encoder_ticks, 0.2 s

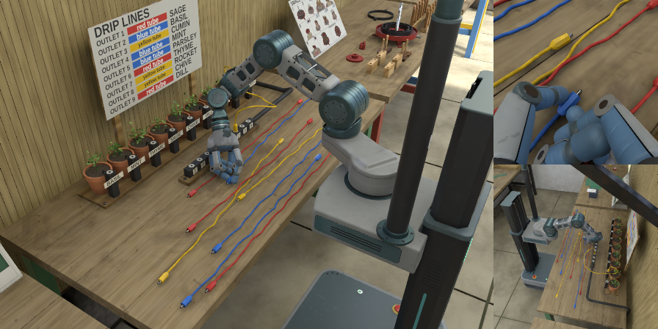R joints 30 -29 58 89 -53 54 33, 498 93 6, -46 48 -74, 89 19 -42, 5, tips 0 -26 160, -17 0 123, 0 -2 146, 23 0 94. Torso joints 551. Base. Camera -228 1054 916, 46 -68 -58, -83 -55 -1
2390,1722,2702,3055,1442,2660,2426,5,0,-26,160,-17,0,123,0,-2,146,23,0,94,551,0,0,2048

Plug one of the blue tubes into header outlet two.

2394,1716,2678,3070,1443,2658,2429,0,0,-5,150,-24,0,114,0,-5,145,24,0,98,550,0,0,2048
